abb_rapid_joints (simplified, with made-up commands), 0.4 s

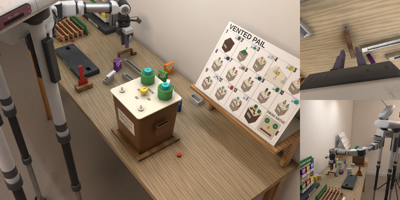R joints -41 80 96 83 99 83 163, 815 -15 88, 0 0 -100, -44 -90 0, 31. Torso joints 681. Base. Camera -576 -954 1117, 66 37 -65, 50 -87 1
MoveAbsJ [-40.7,80.4,95.6,83.0,98.6,83.3,163.0], v10, fine, tool0;
g_MoveTo 31.0;
Set_torso [680.8];
Set_base [0.0,0.0,0.0];

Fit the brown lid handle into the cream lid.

MoveAbsJ [-40.3,78.3,97.5,81.4,100.4,81.0,161.9], v80, fine, tool0;
Set_base [0.0,0.1,0.0];
